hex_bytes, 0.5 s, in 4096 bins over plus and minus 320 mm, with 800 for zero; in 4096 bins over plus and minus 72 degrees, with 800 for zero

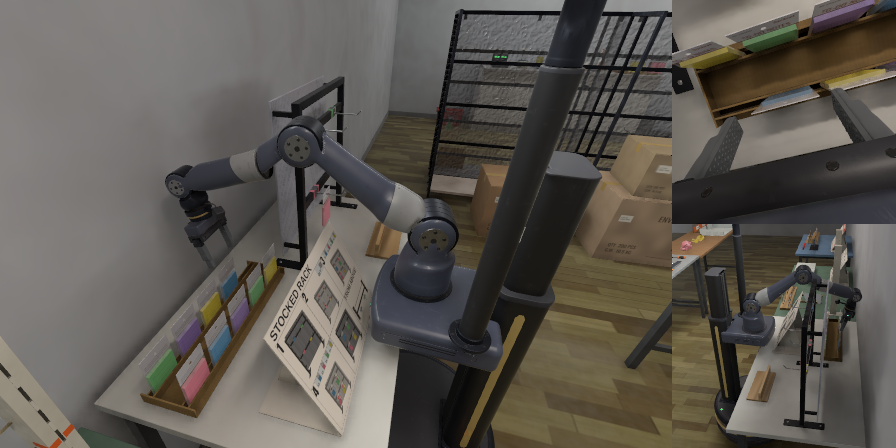R -321 572 746, 27 96 -7, -25 0 -97, 90. Base. Camera 749, 1 53 85, 100 -1 0

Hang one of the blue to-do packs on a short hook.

7BB7EF9427FC7FF80B2FA800800800
